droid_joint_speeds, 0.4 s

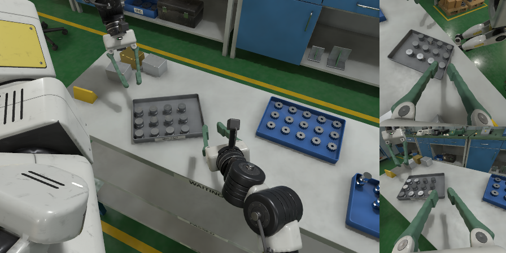R joints 92 -7 -63 91 -48 -26 -113, 491 327 126, 13 89 -43, 99 -12 4, 26. L joints 35 121 -44 92 -45 77 -174, 315 607 116, 3 -73 -68, -100 -4 0, 26. Torso joints 415. Camera 268 -110 767, 20 58 -79, 95 -33 0

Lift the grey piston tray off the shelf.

[-0.09, -0.37, -0.18, -0.60, 0.35, -0.04, -0.25, 0.79, -0.76, 0.16, 0.05, -0.01, 0.87, 0.04, 0.01, 0.79, 0.002]
